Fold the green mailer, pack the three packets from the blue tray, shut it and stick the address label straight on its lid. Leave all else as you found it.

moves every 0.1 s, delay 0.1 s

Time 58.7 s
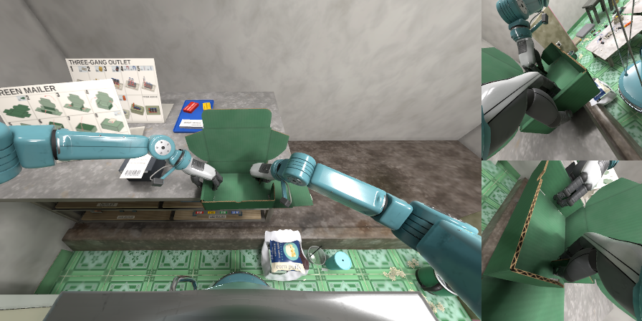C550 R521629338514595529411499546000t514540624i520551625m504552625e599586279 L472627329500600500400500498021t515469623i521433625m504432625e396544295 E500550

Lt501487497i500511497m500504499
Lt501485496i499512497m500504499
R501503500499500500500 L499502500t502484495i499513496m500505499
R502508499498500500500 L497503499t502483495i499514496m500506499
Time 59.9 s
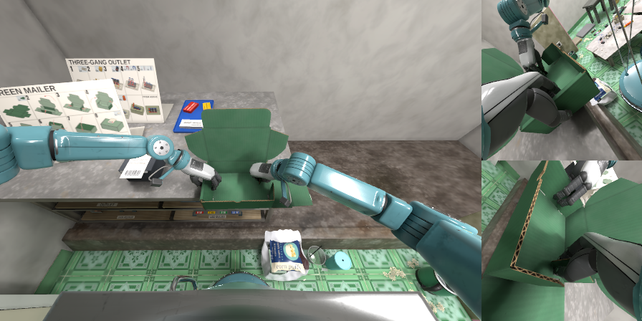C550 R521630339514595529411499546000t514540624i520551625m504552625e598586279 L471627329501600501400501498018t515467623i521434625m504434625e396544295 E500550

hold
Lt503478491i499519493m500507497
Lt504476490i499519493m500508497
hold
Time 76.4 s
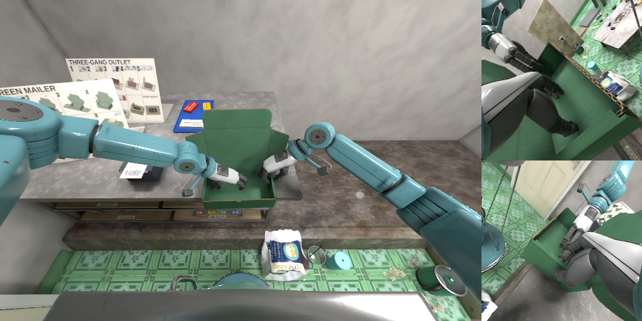C550 R529618331500600501400500497009t515536621i520560624m504561623e600579284 L491630331501598518400501497068t514494624i521411625m504411625e411542304 E500550

R510481501t500501500
R510493500t500497500i500500499m500501500
R506503501t500494501i501503500m500503501
R502510501t500492502i501505501m500504502
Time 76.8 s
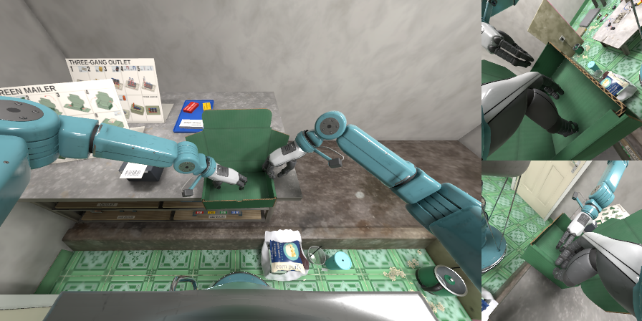C550 R532611331500600500400500496008t515537621i520559623m504561623e603576284 L491630331501598518400501497068t514494624i521411625m504411625e411542304 E500550

R500513501t500493503i501505502
R499511501m500502501
Ri500505502m500503502
Ri500507502
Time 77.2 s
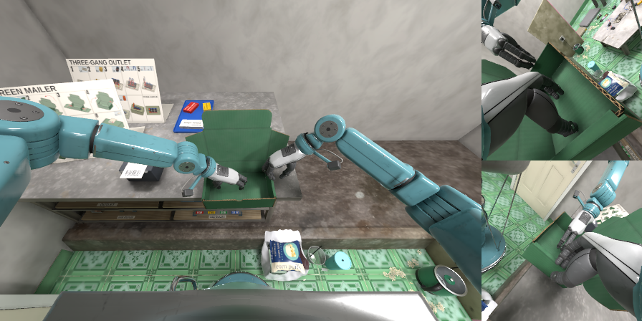C550 R532613331499600501400499496017t515529624i521559623m504562623e603577284 L491630331501598518400501497068t514493624i521410625m504411625e411542304 E500550

R501510501499500499500i500509503m499504503
Ri500510503m499505503
Ri501511503
R502502501499501501500t500496500i501517503m499511504
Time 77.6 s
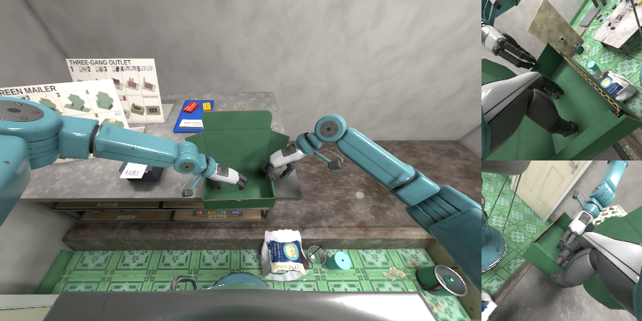C550 R532613331499600501400499496018t515529624i521560624m504563624e603577284 L491630331501598518400501497068t514494624i521410625m504411625e411542304 E500550

R506485502500503507500t500490500i501525502m500518503
R511472504501505517500t500485500i501532500m500523502
R518470506502507526500t500486500i500517499m500515499
R523477507502508532500i499502499m500505499
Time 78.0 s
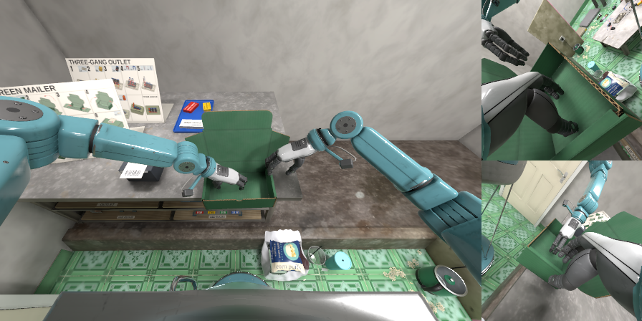C550 R535605332482598502402482501051t515518625i522587626m504582627e608577280 L491630330501598518400501497068t514493624i521410625m504411625e411542304 E500550

R524481508502510534500i499493500m500498499
R522481510500511534500
R519480512497511533500
R514480516493512532500
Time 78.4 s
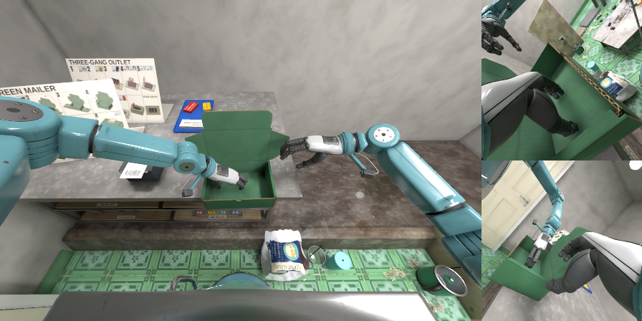C550 R543595335439579509422438513057t515512625i521583625m504583626e613582266 L491630331501598518400501497068t514494624i521410625m504411625e411542304 E500550

R509480520487512531500
R504480522483511529500e485514500
R501479524480510527500
R498479525478510526500
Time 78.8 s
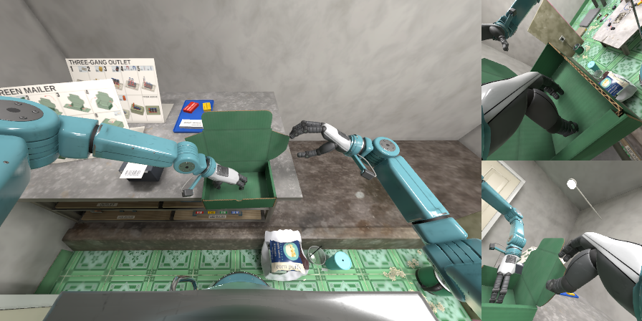C550 R545585343413548509459417538056t515511625i521583625m504583626e608589263 L491630331501598518400501497068t514494624i521410625m504411625e411542304 E500550

R495479525477509526500
R486483521480508522500e479516500
R469489513488506515500
R455494506495504508500
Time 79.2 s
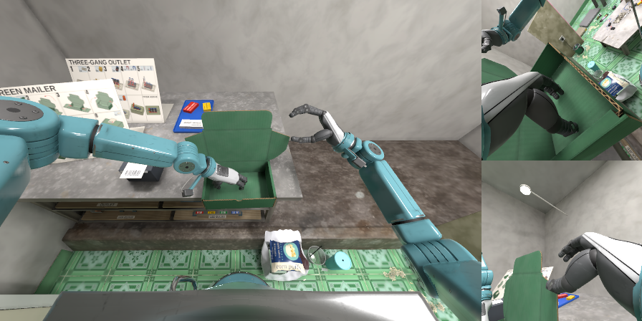C550 R541576352402518510493425566056t515511625i521583625m504583626e601594264 L491630330501598518400501497068t514494624i521411625m504411625e411542304 E500550

R449498502
R457502500507501501500
R475504499520501500500
R490505498529502500500
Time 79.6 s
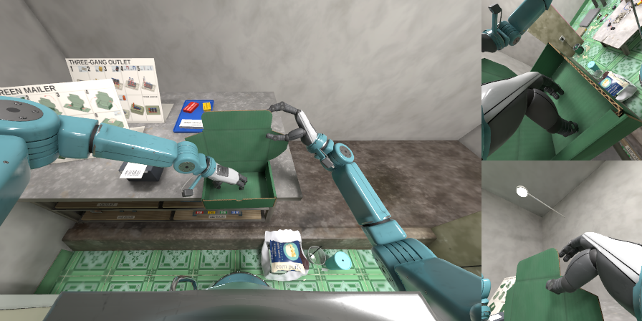C550 R522575352402513513498421562056t515511625i521583625m504583626e589600265 L491630331501598518400501497068t514494624i521411625m504411625e411542304 E500550

R496505496532503500500e470505508
R497504494533504500500e480501508
R499504492533506499500e485500507
R499506491532507500500i501499500e485500505
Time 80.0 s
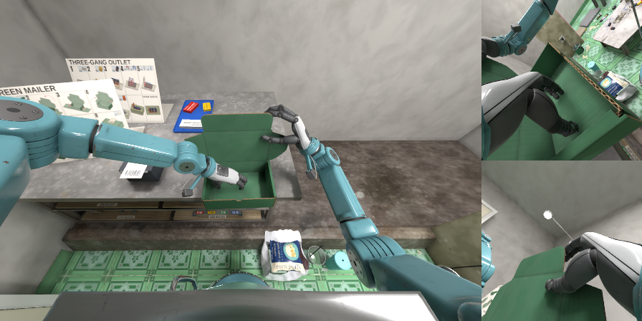C550 R521576350403504523500402519057t517511625i520583625m504583626e576603268 L491630331501598518400501497068t514494624i521411625m504411625e411542304 E500550

R498509491532508501500t496500500
R498513492532509502500t492499500i502497500
R498518492532510502500t490498500i502496500
R497523493527510503500t489495499i502495500
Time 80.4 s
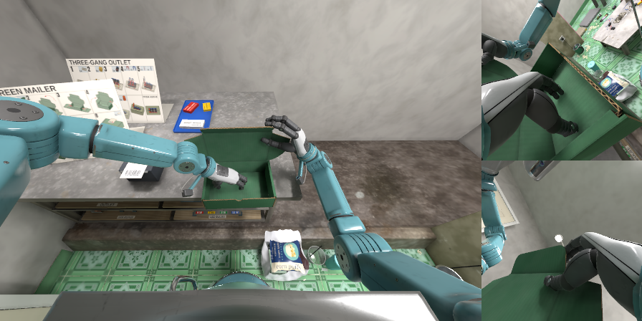C550 R521578346406489533503403474053t521516625i520586625m504583626e570603270 L491630331501598518400501497068t514494624i521411625m504411625e411542304 E500550

R497527495519509503500t489493499i502494500
R497524498512507502500t490491499
R498514501t492490500
R500500504497500498500t494490500i501495501
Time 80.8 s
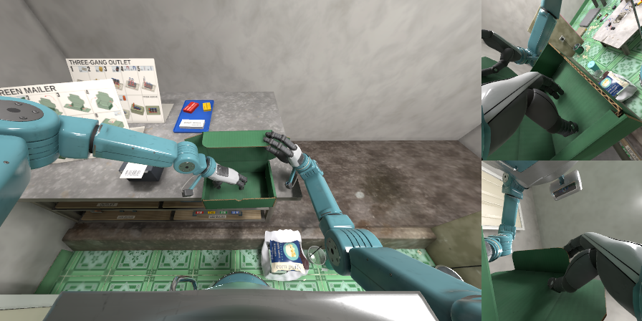C550 R521586343411475539503413451052t513516624i521584625m504583626e565602273 L491630331501598518400501497068t514494624i521411625m504411625e411542304 E500550

R502485507487494496500t495490500
R504477508478491495500t497491500i501495500e517504490
R506478509471492496500e522506485
R515484508469494497500t501498500
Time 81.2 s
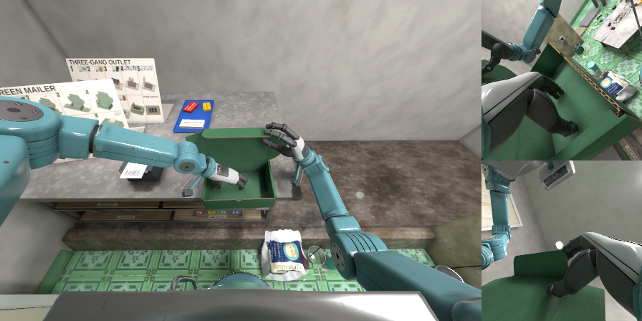C550 R522580345407488535502404471060t510506624i522580626m504583626e568603271 L491630331501598518400501497068t514494624i521410625m504411625e411542304 E500550

R530488507472495498500t504508500i499497499m500498499
R546492506479497499500t505516500i498495499m500495499
R558496505486499500500t505522499i498492499m500493499
R551498504492499500500t502500500i500506500m500501500
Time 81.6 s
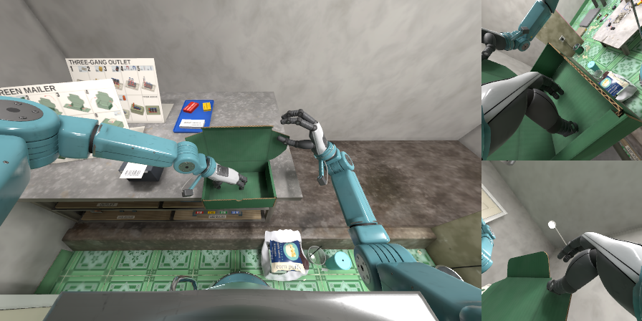C550 R536576347405502531500400507048t514515624i521575625m504580625e580604265 L491630331501598518400501497068t514494624i521411625m504411625e411542304 E500550

R528499503i500508501
hold
hold
hold
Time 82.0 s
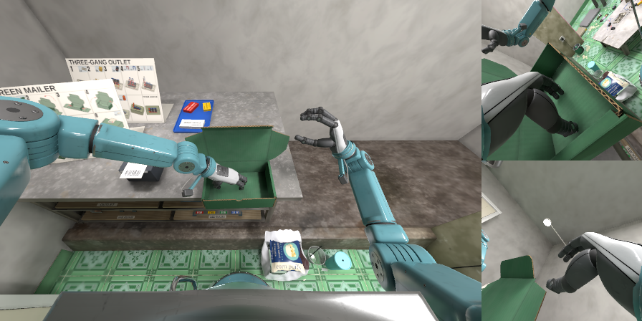C550 R547575348405504530500401512054t515512624i521582625m504581625e587602264 L491630330501598518400501497068t514494624i521411625m504411625e411542304 E500550

hold
hold
R499502502
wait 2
R499501501
hold
R500499501t500503500i500498500m500498500 L497510500
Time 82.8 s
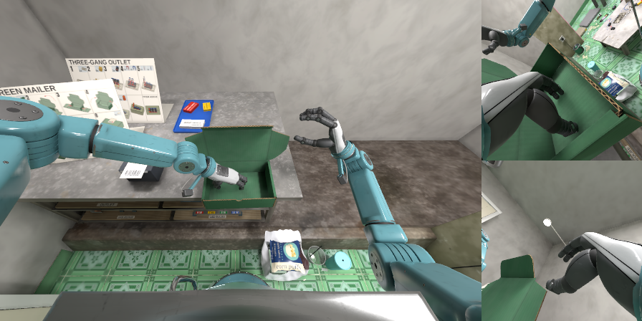C550 R546575348405504530500401512055t515512624i521582626m504582625e587602265 L491630331501598518400501497068t514494624i521411625m504411625e411542304 E500550

R506487498t500505500m500499500 L498503502501501500500t501502500i500500501
R512475494499501499500t500502500 L501496506502502501500t501504500i500498500m500498500
R513484483498501493500t500505500i500497500m500499500 L510495515506503502500t501505500i500498500m500497500
R510503471497501487500t500499500i500499500 L519496524510505502500i500498500
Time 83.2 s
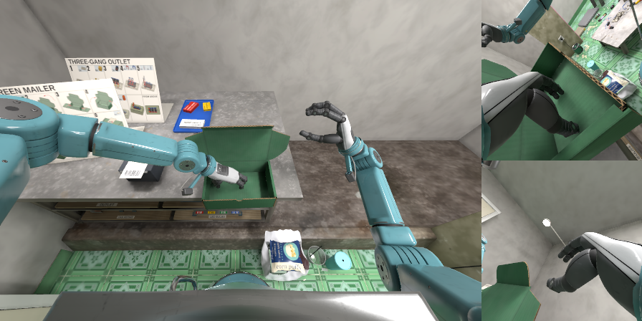C551 R550569346405506531498401513051t515515624i521580626m504581625e590601263 L491629332500598520400500499071t515496624i521410625m504410625e411542303 E500550

R506520466496501484500t500499500 L521500527511506502500t500502500
R502529466496502483500t500498500 L517501527509505502500
R500534466496501483500e523494460 L509501527505503501500
R499534466496501482500 L502500528
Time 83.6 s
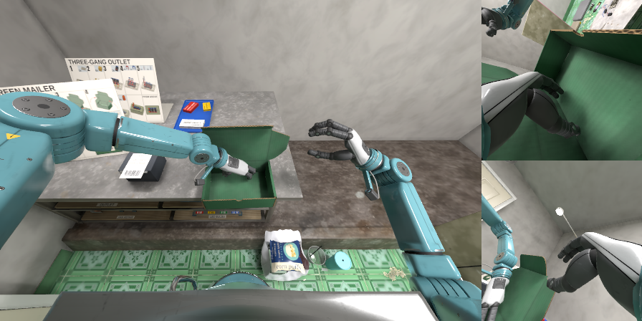C551 R552579332410530532475405519050t515514624i521579626m504580625e600601248 L499629343499595533400497506075t515499624i521408625m504408625e420542307 E500550

R499534466495501482500 L499500532501501500500
R499533467495501482500 L497501536501502500500
R499534467495501483500 L497501537501503500500
R499534467496501483500 L497501536501503500500
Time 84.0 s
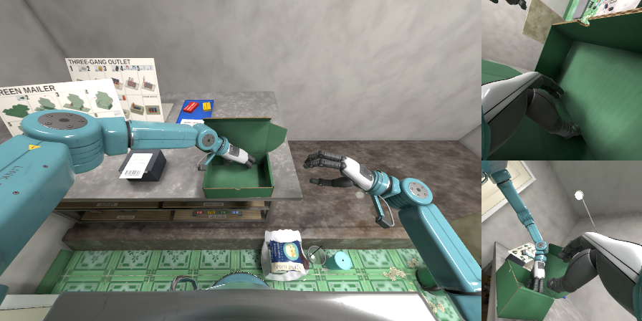C550 R552594318422554531452416525050t515514624i521579626m504580625e608596232 L498629357499594533400496508076t515499624i521408625m504408625e423550307 E500550

R499534467496501482500 L499500530e521513501
R499532468496501483500 L499499521e517505501
R499521479497501489500 L500490499e496490502
R500508492 L499479476e474474501
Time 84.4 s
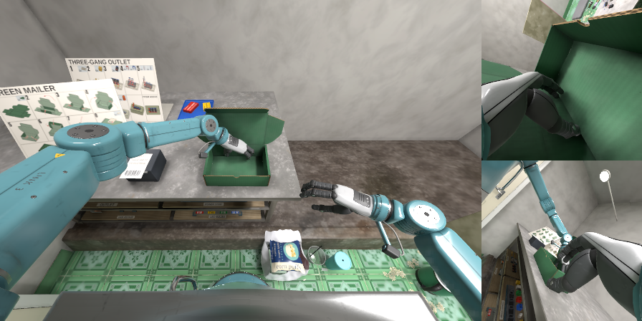C551 R552608304438573529434431531050t515514624i521579626m504580625e613590218 L498629368500594534401497510076t515499624i521408625m504408625e431556307 E500550

R500501499 L498465469500500500500e470461501
L498454472e475455499
L490452474
L477458474
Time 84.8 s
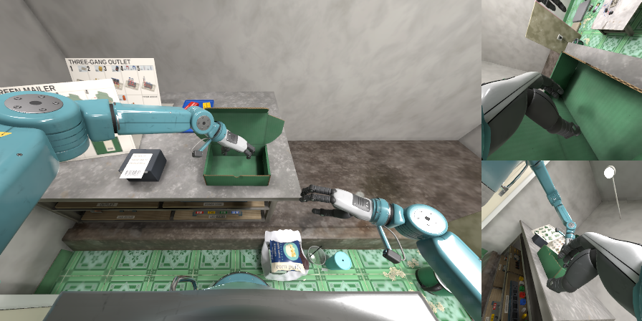C550 R552609303439574529433433532050t515514624i521579626m504580625e614589216 L497613356500594534401497511076t515499624i521408625m504408625e421542307 E500550

L460473473
L448487471e449487473
L442495473499497500500e448491467
L440497479499492500500e450493462
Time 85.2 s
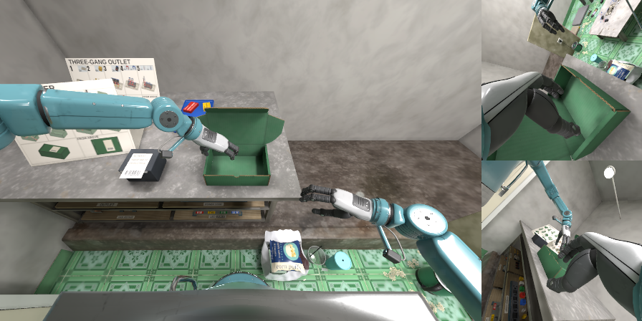C550 R552609303439574529433433531050t515514624i521579626m504580625e614589216 L480603344500594534401497510076t515499624i521408625m504408625e403531299 E500550

L442499492499482499500e462494466
L447501506499472499500e473493472
L455502517499467499500
L461502522499465498500
